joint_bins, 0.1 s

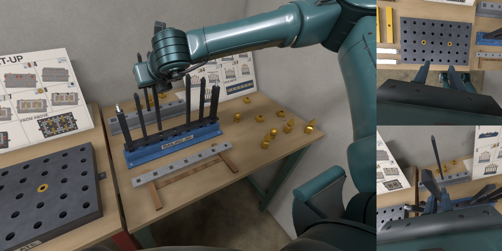R joints 117 41 -112 115 -124 66 85, 558 -152 268, 77 0 -64, 0 -100 0, 12. L joints 147 68 -120 125 -74 85 43, 387 273 313, 33 -6 -94, -17 -99 0, 45. Torso joints 351. Base. Head -27 41. Camera 105 -38 507, 67 -34 -66, -45 -89 0

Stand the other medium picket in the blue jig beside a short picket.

125 128 127 128 125 127 130 0 128 128 128 128 128 128 128 105 128 128 128 128 128 128
